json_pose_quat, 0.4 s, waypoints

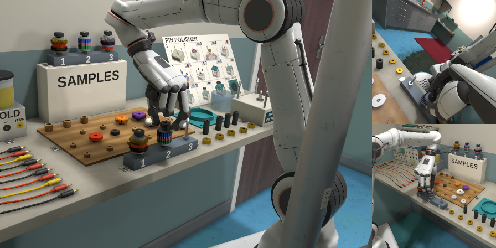R 479 112 95, 0 1 -100, -83 -55 0, 30, tips 21 40 176, 34 92 178, 9 92 178, -14 58 87, -31 56 80. Base. Camera -359 558 463, 80 -49 -36, -49 -87 10
{"arm": {"position": [0.479, 0.112, 0.095], "rotation": [0.004, -0.881, 0.472, 0.003], "gripper": 0.030, "thumb": [0.021, 0.040, 0.176], "index": [0.034, 0.092, 0.178], "middle": [0.009, 0.092, 0.178], "ring": [-0.014, 0.058, 0.087], "little": [-0.031, 0.056, 0.080]}, "base": [0.000, 0.000, 0.000]}

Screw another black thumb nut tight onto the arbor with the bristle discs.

{"arm": {"position": [0.478, 0.112, 0.096], "rotation": [-0.001, -0.999, 0.044, 0.001], "gripper": 0.031, "thumb": [0.021, 0.039, 0.177], "middle": [0.009, 0.091, 0.178], "ring": [-0.014, 0.058, 0.092], "little": [-0.030, 0.056, 0.084]}}
